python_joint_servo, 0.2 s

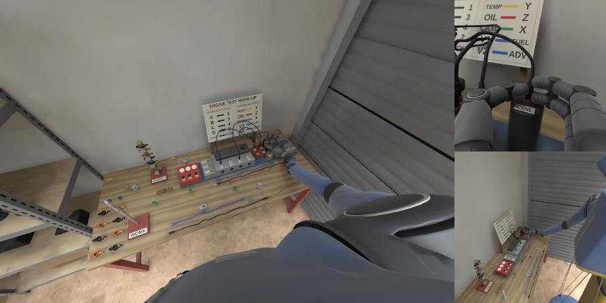R joints 18 40 -38 43 30 45 150, 886 -648 133, 95 26 15, 25 -97 7, 4, tips 0 -14 159, 15 12 160, -15 13 161. Torso joints 926. Base. Camera 128 -33 1011, 62 -21 -75, -33 -94 0
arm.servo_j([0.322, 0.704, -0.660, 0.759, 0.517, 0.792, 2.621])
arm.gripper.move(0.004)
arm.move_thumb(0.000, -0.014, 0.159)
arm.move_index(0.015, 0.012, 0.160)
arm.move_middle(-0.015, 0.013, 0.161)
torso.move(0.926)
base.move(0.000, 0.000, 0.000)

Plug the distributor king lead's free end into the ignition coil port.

arm.servo_j([0.324, 0.696, -0.660, 0.740, 0.513, 0.801, 2.619])
arm.gripper.move(0.000)
arm.move_thumb(0.000, 0.002, 0.148)
arm.move_index(0.015, 0.001, 0.153)
arm.move_middle(-0.015, -0.001, 0.153)
